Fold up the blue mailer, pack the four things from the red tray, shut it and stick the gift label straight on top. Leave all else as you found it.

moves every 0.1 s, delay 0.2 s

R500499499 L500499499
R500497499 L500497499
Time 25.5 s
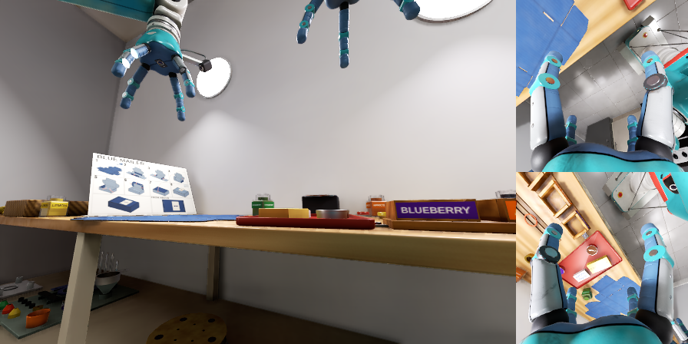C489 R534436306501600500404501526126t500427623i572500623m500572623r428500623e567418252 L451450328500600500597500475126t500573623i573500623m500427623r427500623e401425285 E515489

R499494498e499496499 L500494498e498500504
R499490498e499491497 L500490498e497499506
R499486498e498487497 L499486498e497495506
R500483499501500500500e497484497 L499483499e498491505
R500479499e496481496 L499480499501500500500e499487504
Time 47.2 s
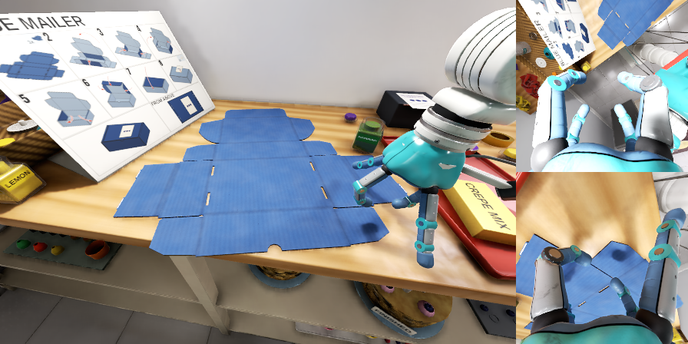C541 R549562296486599499401486493040t500473612i593500611m500527611r407500611e602453287 L427430312500600500600500501062t500538623i537500623m500463623r463500623e391411260 E500541

hold
L501499499
L503501499500502499500e501498499
L508504500499505498500e501498500
L514507502499507496500e502500503
L520511503499510494500e503502505
L525514504498513492500e505502506
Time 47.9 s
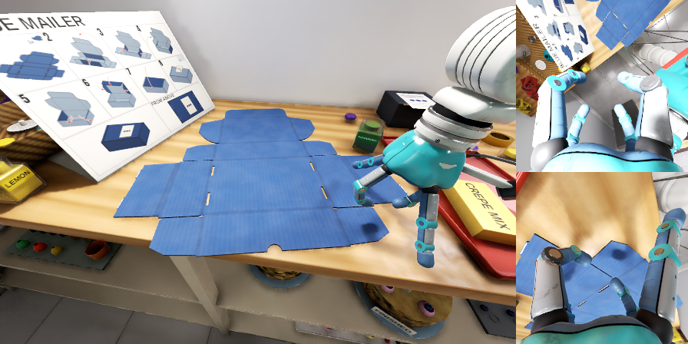C541 R549562296486599499401486493040t500473612i593500611m500527611r407500611e602453287 L429431313501600500600499497062t500538623i537500623m500463623r463500623e391411260 E500541

L530516503498516491500e506502508
L535519502498517489500e506503509
L540522501498518486500e507504510
L544524500497519483500e508505511
L548525498498519482500e510505512
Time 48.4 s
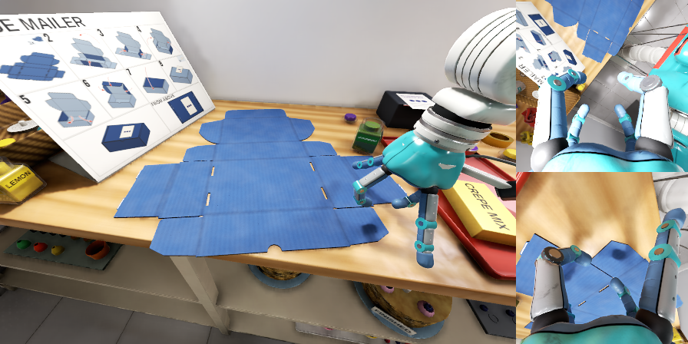C541 R549562296486599499401486493040t500473612i593500611m500527611r407500611e602453287 L444439315516599494595483472062t500538623i537500623m500463623r463500623e394412264 E500541

L551525497498518480500e511506512
R501498499 L553526496498517478500e511508514
L553526496499514476500e511509514
L552527497500511475500e511509514
L551528498501507475500e512510514
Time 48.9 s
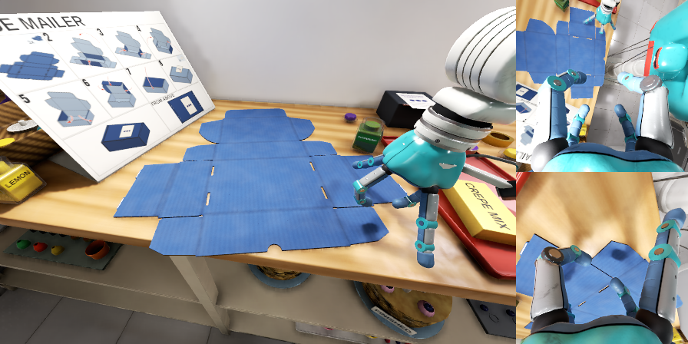C541 R549562296486599499401486493040t500473612i593500611m500527611r407500611e602453287 L471453314544587479568452444062t500538623i537500623m500463623r463500623e400415271 E500541

L549530501502502477500e513512515
L544533505504497479500e513513515
L537536509505492482500e512514514
L529537512505488487500e509514512
L520537514505484493500e505515511
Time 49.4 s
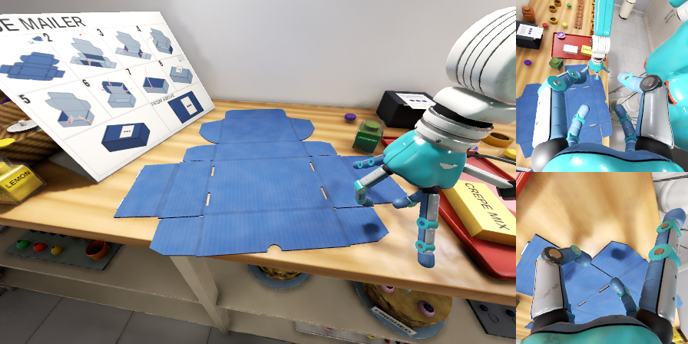C541 R549562296486599499401486493040t500473612i593500611m500527611r407500611e602453287 L499470315575562476536431437062t500538623i537500623m500463623r463500623e408421279 E500541

L511534516505480497500e500514508
L503529516504478499500e495513506
L498523516501476499500
L496517517498473498500
L495513520492469497500
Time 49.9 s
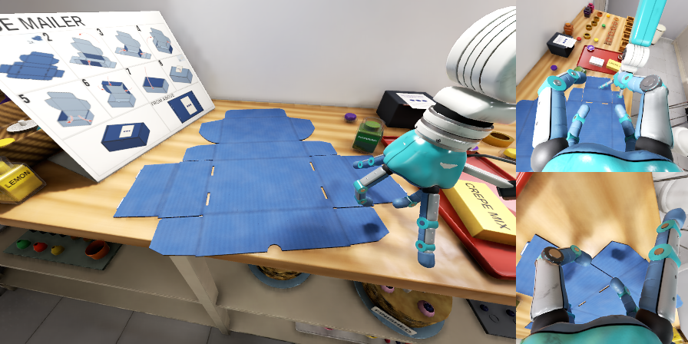C541 R549562296486599499401486493040t500473612i593500611m500527611r407500611e602453287 L509489324585552506546432443062t500538623i537500623m500463623r463500623e410429284 E500541

L495511524485465494500
L494512526479460490500
L491515524473457487500e499529510
L487519520470456486500e500531510
L484523514469456487500e501531509
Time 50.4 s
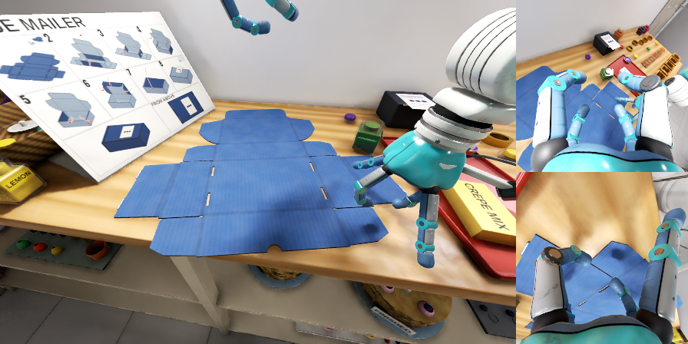C541 R549562296486599499401486493040t500473612i593500611m500527611r407500611e602453287 L506498337573551545559420494062t500538623i537500623m500463623r463500623e407438288 E500541

L481526507469457488500e500529507
L479528499469459490500e502528506
L479528491470461493500e503526505
L479527484472464496500e503526504
L480525480474467498500e500524502
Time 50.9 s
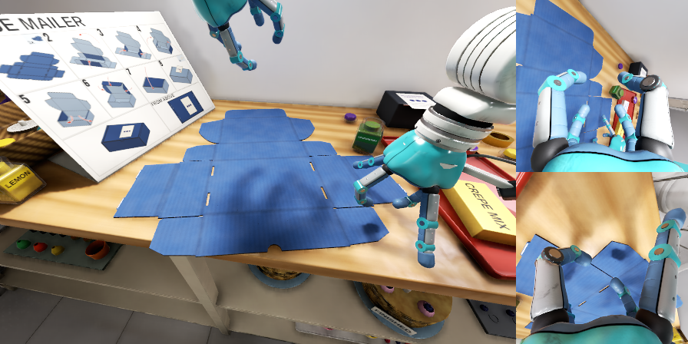C541 R549562296486599499401486493040t500473612i593500611m500527611r407500611e602453287 L496512343543569558510432573062t500538623i537500623m500463623r463500623e407454292 E500541

L481522476475469499500e501523502
L483519473476472500500e502523501
L485514473479476502500e500519500
L487512474481479503500e502517500
L488509475483482503500e500518499
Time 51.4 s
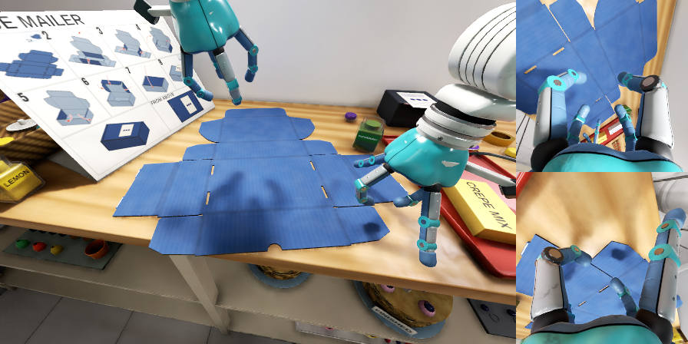C541 R549561296486599499401486493040t500473612i593500611m500527611r407500611e602453287 L485526332516592535455475586062t500538623i537500623m500463623r463500623e407467293 E500541

L490505478485485503500e500513499
L491504480487488504500e500511499
L493501484490491503500e500510499
L495500487493493502500e499506499
L496500491495495502500e502505500
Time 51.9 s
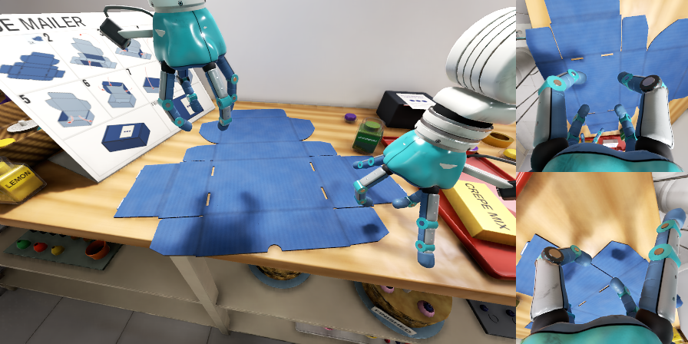C541 R549562296486599499401486493040t500473612i593500611m500527611r407500611e602453287 L479532319503600509430496571062t500538623i537500623m500463623r463500623e408475293 E500541

L498499495497497502500
L500499497
hold
hold
hold
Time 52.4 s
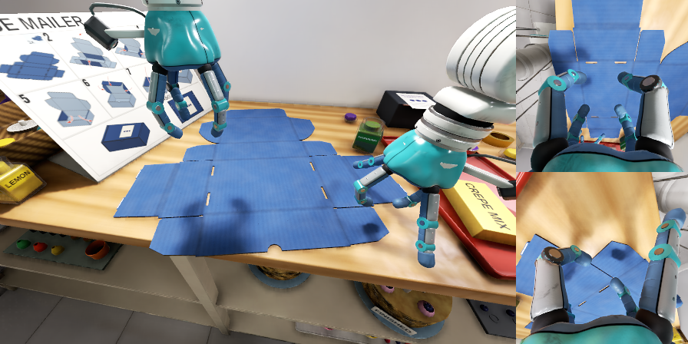C541 R549562296486599499401486493040t500473612i593500611m500527611r407500611e602453287 L477532314500600500424500565062t500538623i537500623m500463623r463500623e408477293 E500541

L507507504
L514517510
L521527514500501499500
L525535516
L521541513
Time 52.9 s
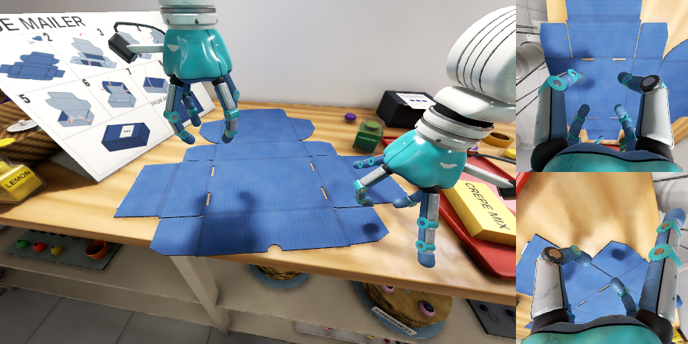C541 R549562296486599499401486493040t500473612i593500611m500527611r407500611e602453287 L481537318500600500424500566062t500538623i537500623m500463623r463500623e411479293 E500541

L513541509500500500500
L506534504
L502524500
L500512498
hold
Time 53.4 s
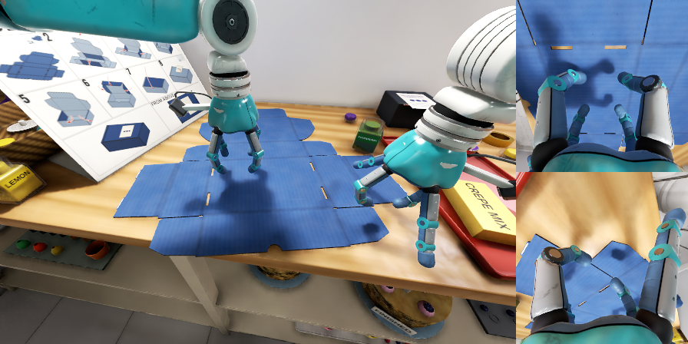C541 R549562296486599499401486493040t500473612i593500611m500527611r407500611e602453287 L489558323500600499425501566062t500538623i537500623m500463623r463500623e424491293 E500541

hold
hold
L498504499
L496513498
L496516498
L498511499
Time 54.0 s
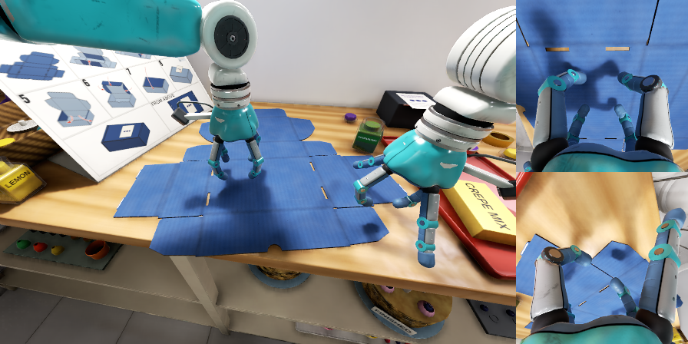C541 R549562296486599499401486493040t500473612i593500611m500527611r407500611e602453287 L489561323500600500425500566062t500538623i537500623m500463623r463500623e424493292 E500541

L499506499
hold
hold
L499507499
L499509499r499500500
L499511499
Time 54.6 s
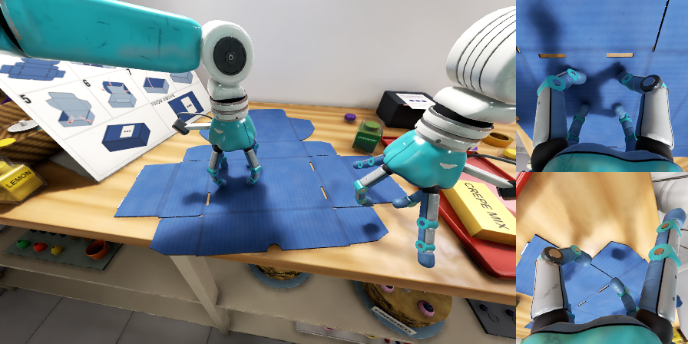C541 R549562296486599499401486493040t500473612i593500611m500527611r407500611e602453288 L488565323500600500425500566062t500538623i538500623m500463623r463500623e424495292 E500541

L499512499
hold
L499512499r498500501
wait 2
R498507500 L499513499i500500501
R497513500500499500500
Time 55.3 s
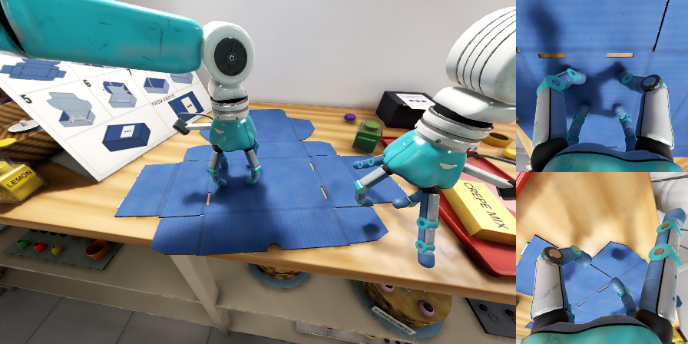C541 R549562296486599499401486493040t500473612i593500611m500527611r407500611e602453288 L488565323500600500425500566062t500538623i538500623m500462623r463500623e425495292 E500541

R498510500 Lm500499501r498500502
hold
Li500500502
Lr497500502
Li499500502
hold
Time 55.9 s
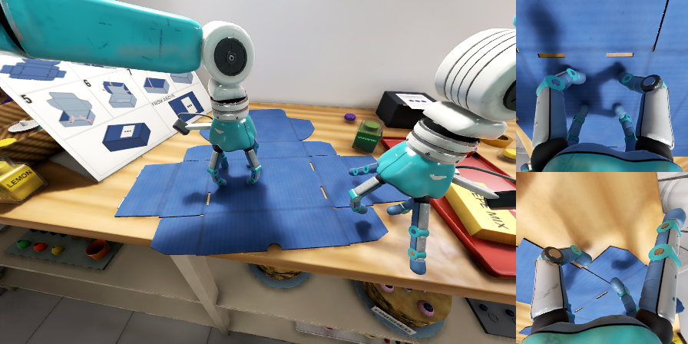C541 R548565296486599499401486493040t500473612i593500611m500527611r407500611e601456289 L488565323500600501425500566062t500538623i538500623m500462623r463500623e424495292 E500541

R500500503
Lr496500502
R500500502
Li498500502r495500502
Lr495500501
hold
R500501501 Lr494500501
R500503501
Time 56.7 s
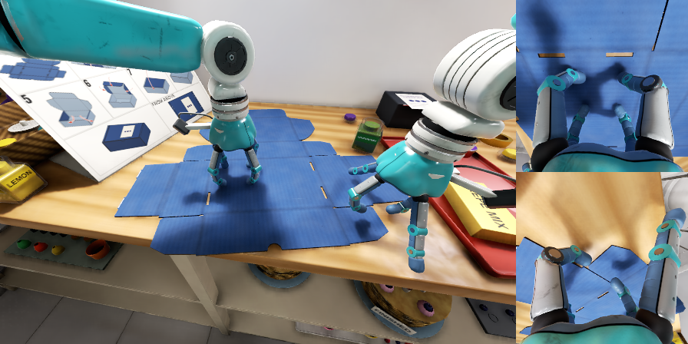C541 R548566296486599499401486493040t500473612i593500611m500527611r407500611e601456289 L488565323500600500425500566062t500538623i538500623m500462623r464500623e425495292 E500541

R500504501 Li498500501
hold
R500501501 Lr493500501
R500501501
Li497500501
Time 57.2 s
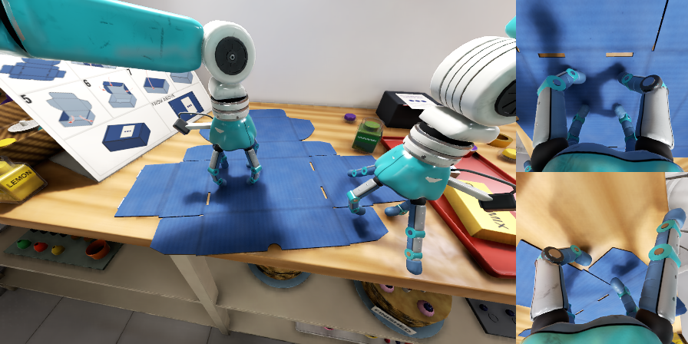C541 R548567296486599499401486493040t500473612i593500611m500527611r407500611e601458289 L488565323500600500425500566062t500538623i538500623m500462623r463500623e425495292 E500541

hold
Lr492500502
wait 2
R500500501
R500501501 Lr491500502
hold
R500501501
R500501501
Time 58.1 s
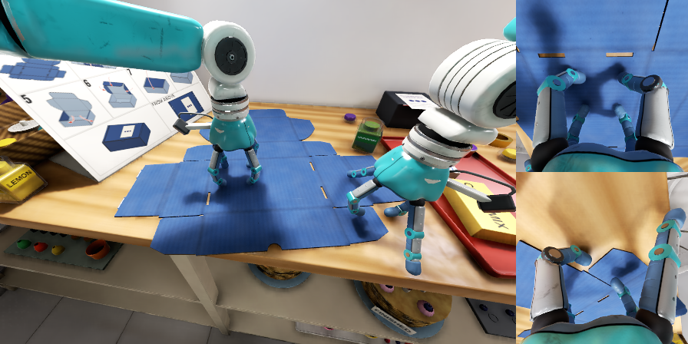C541 R548568296486599499401486493040t500473612i593500611m500527611r407500611e601458289 L488565323500600500425500566062t500538623i538500623m500462623r463500623e425495292 E500541

R500501501 Li496500501r490500502
hold
hold
R500500501
R498500501 Lr489500502
R496501501
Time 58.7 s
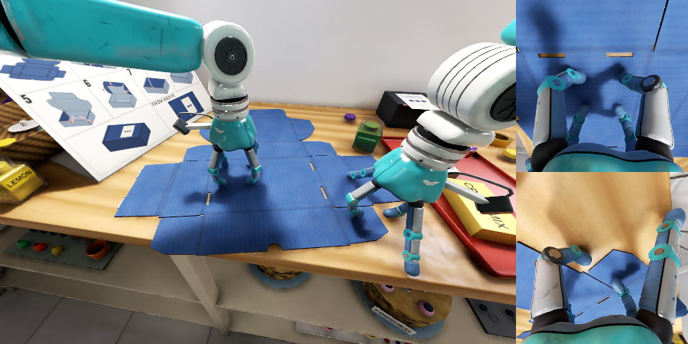C541 R548568296486599499401486493040t500473612i593500611m500527611r407500611e601459290 L488565323500600500425500566062t500538623i538500623m500462623r463500623e425495292 E500541

R495501501
R495501501
R494501501
R494501501 Li496500501m500499500r488500502
R494501500
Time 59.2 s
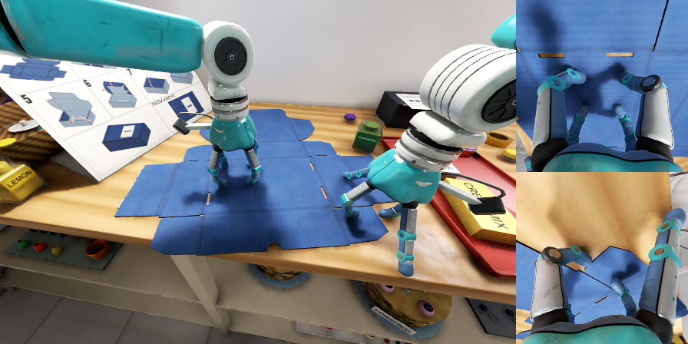C541 R546569296486599499401486493040t500473611i593500611m500527611r407500611e599459290 L488565323500600500425500566062t500538623i538500623m500462623r463500623e425495292 E500541

R500500501
hold
R501500501
Rt500501500
Li495500501r487500502
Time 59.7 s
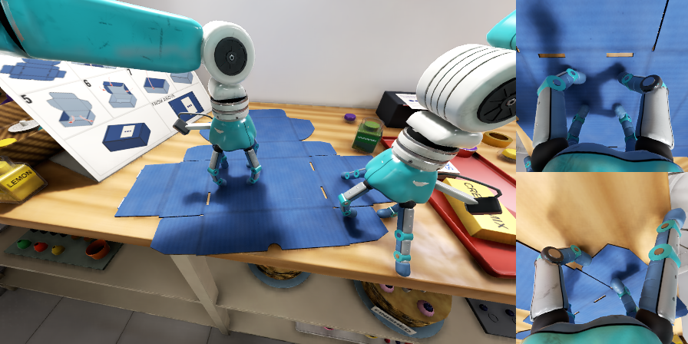C541 R545569296486599499401486493040t500473611i593500611m500527611r407500611e599460291 L488565323500600500425500566062t500538623i538500623m500462623r463500623e425495292 E500541

hold
R498500501
R496501501
R495501501
R500500501
hold
Rt500503500 Lr486500501
hold
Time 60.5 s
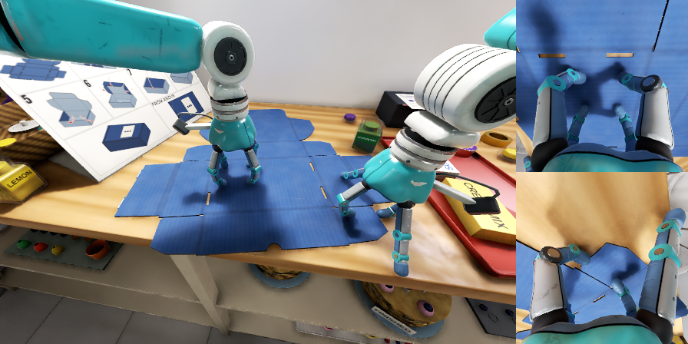C541 R545569296487599499401487493041t500472611i593500611m500527611r407500611e598460291 L488565323500600500425500566062t500538623i538500623m500462623r463500623e424495292 E500541

hold
R497492501
R495484501 Lr487500502
R492481501
R491481501 Lm500499501r488500502
R489481501t500505498
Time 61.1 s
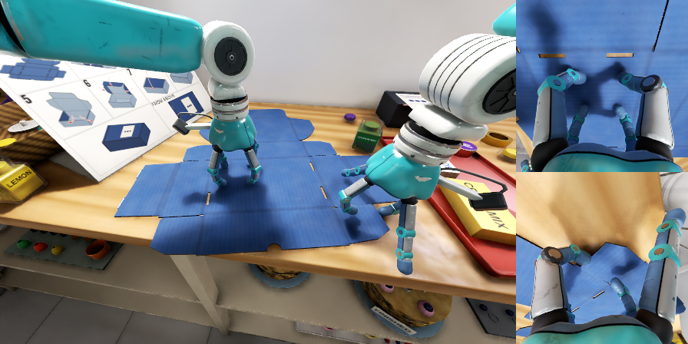C541 R545566296487599499401487493042t500472612i593500611m500527611r407500611e599457290 L488565323500600500425500566062t500538623i538500623m500462623r462500623e424495292 E500541

R486482500t500507497
R484484500
R482487500t500508497
R480490500499500500500 Li496500501
R479493500499500499500t500506499e480495506
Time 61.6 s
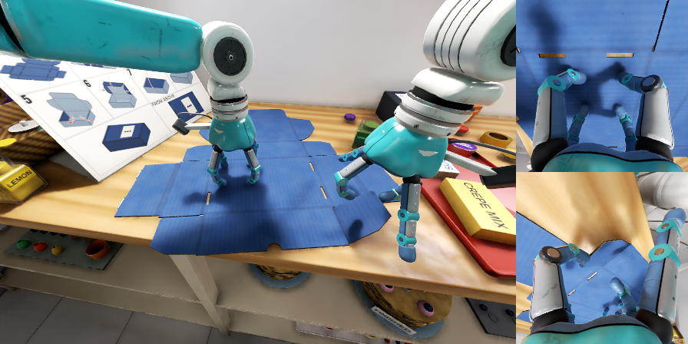C541 R540556296487599499401487493042t500471612i593500611m500527611r407500611e597451290 L488565323500600500425500566062t500538623i538500623m500462623r462500623e424495292 E500541

R479499500500500498500t500503501
R479504500 Lr489500502
R480508500500500501500t500497504
R482511500499500504500t500494506
R481512500499500507500t500490509
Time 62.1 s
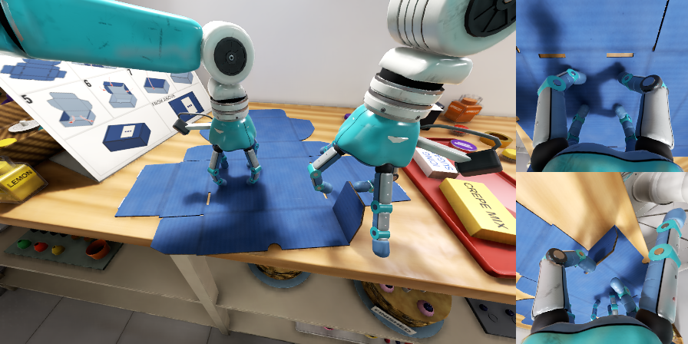C541 R530553295489599499401489493032t500481605i593500611m500527611r407500611e587449293 L488565323500600500425500566062t500538623i538500623m500462623r461500623e425495292 E500541

R477508500500500510500t500494504
R477510500499500512500t500496502
R478514500499500512500t500497501 Lm500499500r490500502
R483517500500500508500t500499500 Lm500499500
R488517501 Lm500499500
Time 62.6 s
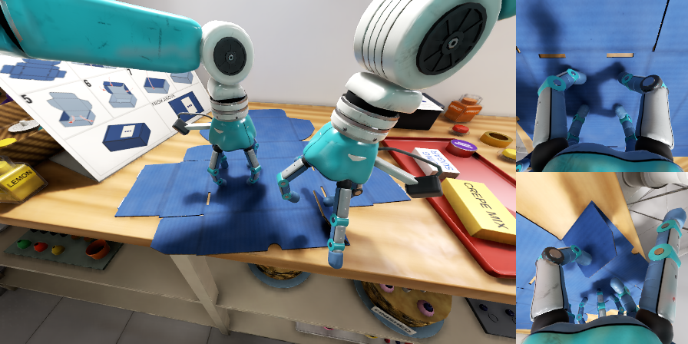C541 R518558294476597498403476493041t500472613i593500611m500527611r407500611e585457295 L488565323501600500425500566062t500538623i538500623m500462623r461500623e424495292 E500541

R494511501t500501499 Lm500500499
Rt500501499 Lm500500499
Rt500501499 Lm500501500r491500502
Rt500501499
Li497500501m500500501
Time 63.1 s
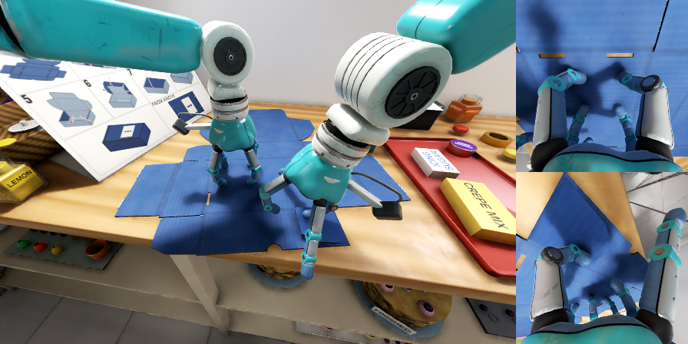C541 R512564294469595498405469493041t500472612i593500611m500527611r407500611e583465296 L488565323500600500425500566062t500538623i538500623m500462623r461500623e424495292 E500541

hold
Rt500501500
R501494501
R501484501e501485499 Lr492500502
R501475502
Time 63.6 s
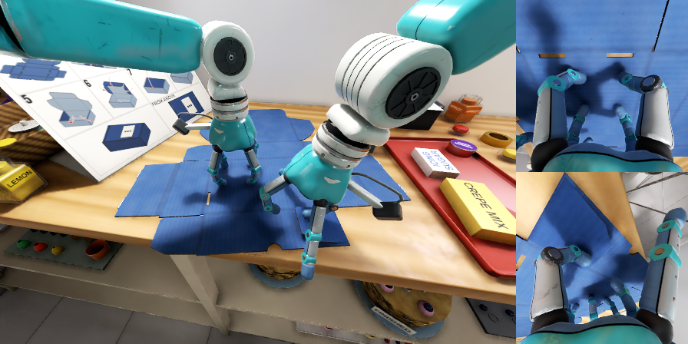C541 R512564294469595498405469493040t500473611i593500611m500527611r407500611e583465296 L488565323500600500425500566062t500538623i538500623m500463623r461500623e424495292 E500541

R501470502
R501468501
R501467501 L499513499
R503469504499500500500 Lm500499500
R506472508499501499500e507480494
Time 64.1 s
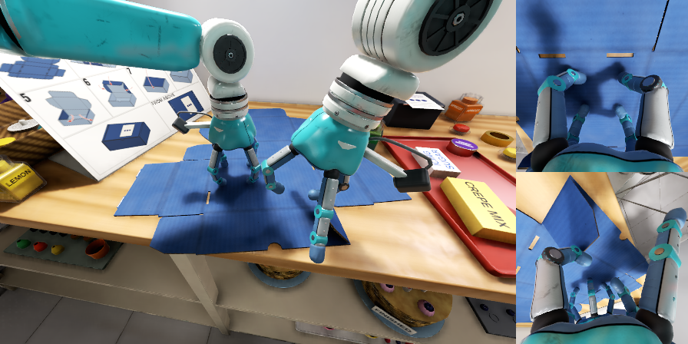C541 R513551294469595498405469493040t500474611i593500611m500527611r407500611e585454294 L488564323500600500425500566062t500538623i538500623m500463623r461500623e424495292 E500541

R512482518499504498500e511485494 Lr493500502
R520495533499508497500e512498496
R526506543499511496500
R529508546499511496500 Lt500500499
R528509546499511495500 Li497500501
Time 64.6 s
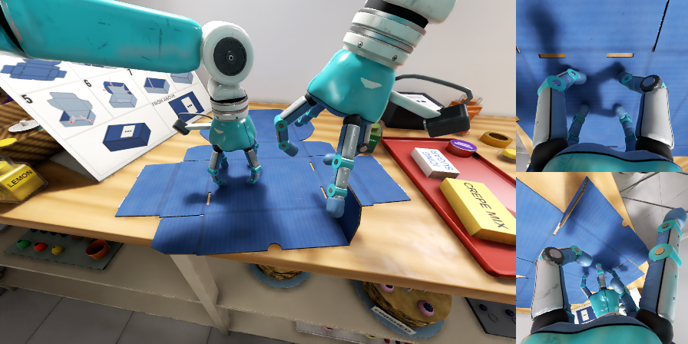C541 R518540302472596499404472500040t500474611i593500611m500527611r407500611e591446291 L488565323500600501425500566062t500538623i538500623m500462623r461500623e424495292 E500541

R528508546499511495500
R528508545500511495500e500511502 Lt500500501
R528508545500511496500e497511503 Lt500500501
R526512544499510496500 Lr493500502
R523519543499509496500 Lr494500501
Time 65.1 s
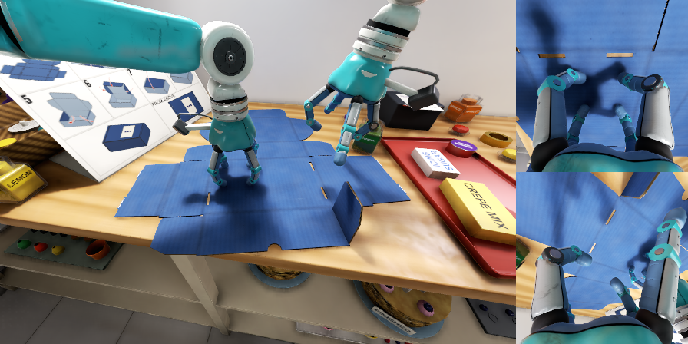C541 R534545326481598503404480520040t500474611i593500611m500527611r407500611e595453291 L488565323501600501425500566062t500538623i538500623m500462623r462500623e424495292 E500541

R516529536500507497500 Lm500501500
R507537527
R502537516
R500530507e488524502
R500519503e491513502
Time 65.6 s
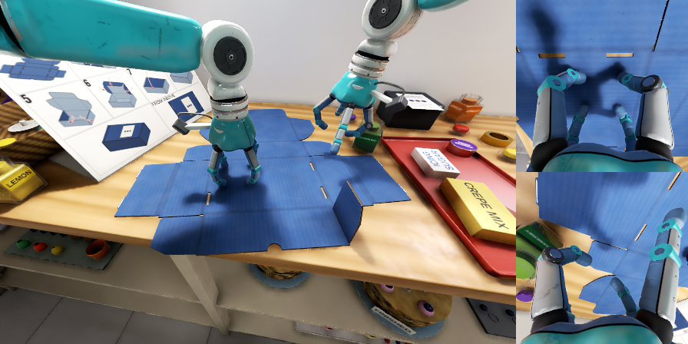C541 R544558346486599504407486534040t500474611i593500611m500527611r407500611e589468294 L488565323500600500425500566062t500538623i538500623m500462623r462500623e424495292 E500541

hold
R500502501
hold
Lr495500502
hold
